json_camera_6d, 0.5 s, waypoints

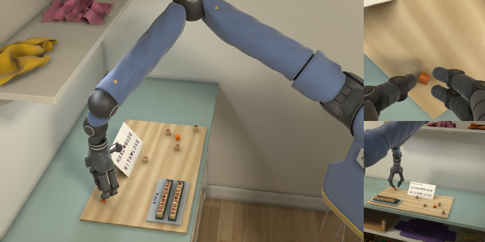R -267 234 1528, 0 84 54, 59 43 -68, 22, tips 0 -23 177, 15 21 178, -15 22 178. Base. Camera 1920, 1 -82 -57
{"arm": {"position": [-0.267, 0.234, 1.528], "rotation": [0.806, -0.323, 0.496, 0.592, 0.434, -0.679], "gripper": 0.022, "thumb": [0.000, -0.023, 0.177], "index": [0.015, 0.021, 0.178], "middle": [-0.015, 0.022, 0.178]}, "base": [0.000, 0.000, 0.000]}

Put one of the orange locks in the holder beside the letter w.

{"arm": {"position": [-0.268, 0.250, 1.539], "rotation": [0.811, -0.306, 0.499, 0.585, 0.437, -0.683], "gripper": 0.016, "thumb": [0.000, -0.018, 0.177], "index": [0.015, 0.017, 0.178], "middle": [-0.015, 0.018, 0.178]}, "base": [0.000, 0.000, 0.000]}
